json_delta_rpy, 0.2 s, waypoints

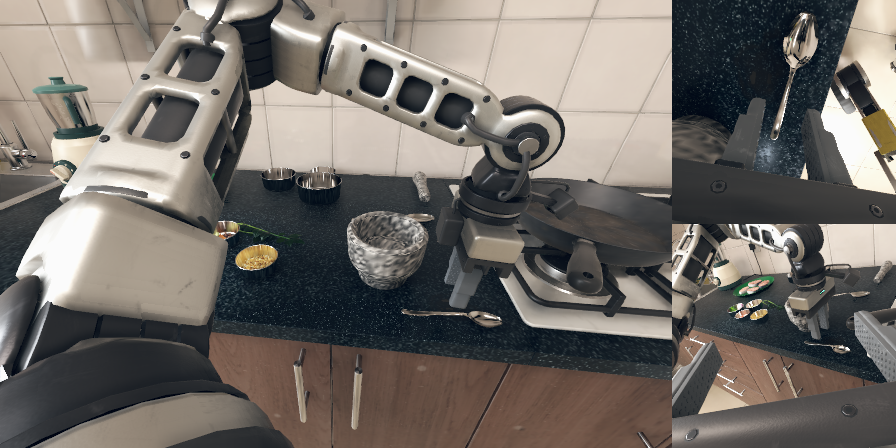R 327 -87 250, 10 99 -10, 99 -11 -7, 110. L 403 195 62, -1 6 -100, -75 -67 -3, 32. Camera 96 71 336, 53 67 -51, 79 -62 0

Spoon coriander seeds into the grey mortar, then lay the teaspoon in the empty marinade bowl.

{"right": {"position": {"x": 0.1, "y": -0.1, "z": -0.2}}, "left": {"position": {"x": 1.0, "y": -3.7, "z": -26.8}, "rotation": {"roll": 1.2, "pitch": -1.2, "yaw": -0.5}}}
